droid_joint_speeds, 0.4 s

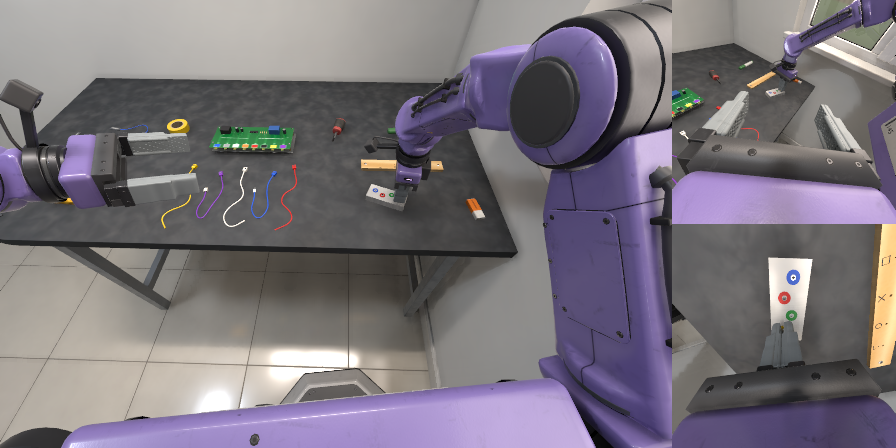R joints 138 -9 -1 91 23 -55 120, 550 -203 34, 0 -1 -100, 96 -27 0, 4. L joints 131 95 64 128 -17 -52 145, 433 187 281, 33 -91 -24, -93 -36 7, 94. Torso joints 641. Camera 122 -6 546, 57 -5 -82, -9 -100 0

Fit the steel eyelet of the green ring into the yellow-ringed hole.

[-0.01, 0.00, 0.00, 0.00, 0.00, 0.01, -0.01, 1.00, 0.00, 0.00, 0.00, 0.00, 0.00, 0.00, 0.00, 0.00, 0.000]
